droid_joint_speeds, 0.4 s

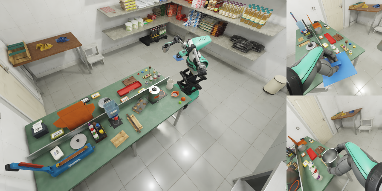R joints 126 78 -76 137 69 -69 125, 493 -161 1154, 52 68 -51, 79 -61 0, 51, tips 15 13 124, 24 78 125, 7 79 125, -10 43 56, -22 42 51. L joints 132 57 -60 118 98 -99 85, 409 129 1209, 9 -40 -91, -98 -20 -1, 11, tips 15 -34 124, 24 -60 124, 6 -60 124, -10 -43 56, -22 -42 51. Torso joints 166. Base. Camera 1190 1512 2216, -14 -62 -77, -98 21 1

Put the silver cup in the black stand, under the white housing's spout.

[0.00, 0.00, 0.00, 0.00, 0.00, 0.00, 0.00, 0.63, 0.000, 0.000, 0.000, 0.000, 0.000, 0.000, 0.000, 0.000, 0.000, 0.000, 0.000, 0.000, 0.000, 0.000, 0.000, 0.00, 0.00, 0.00, 0.00, 0.00, 0.00, 0.00, 1.00, 0.000, 0.000, 0.000, 0.000, 0.000, 0.000, 0.000, 0.000, 0.000, 0.000, 0.000, 0.000, 0.000, 0.000, 0.000, 0.000, -0.039, 0.084, -0.077]
